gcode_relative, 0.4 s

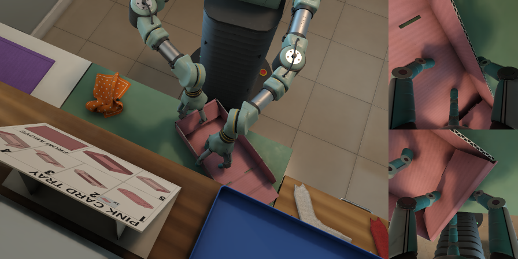R 583 -61 41, 9 12 -99, -64 -75 -15, 56, tips 0 -36 146, 31 18 146, -31 18 147. L 735 37 27, 30 -26 -92, 70 -59 40, 88, tips 0 56 147, 42 -24 146, -45 -23 146. Base. Camera 1122 55 1191, -38 -8 -92, -28 96 3

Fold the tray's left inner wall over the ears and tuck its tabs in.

T1 G91 G1 X1.8 Y2.3 Z-1.7 A-1.3 B1.1 C0.0 S55.2
T2 G91 G1 X0.0 Y0.0 Z0.0 A0.0 B0.0 C0.0 S87.1
